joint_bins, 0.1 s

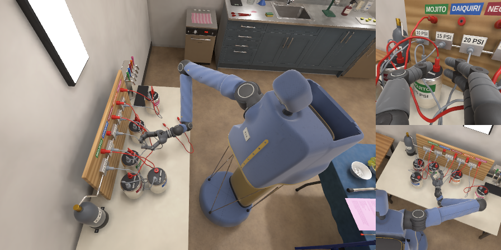R joints 56 66 -119 124 72 -30 132, 695 -351 264, 99 10 -10, 11 -99 4, 27, tips 0 -25 177, 15 24 178, -15 24 178. Torso joints 814. Base. Camera 657 349 1460, -21 -53 -82, -95 29 6

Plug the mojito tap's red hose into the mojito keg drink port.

128 136 124 136 125 134 123 45 128 128 128 128 128 128 128 128 128 129 128 128 128
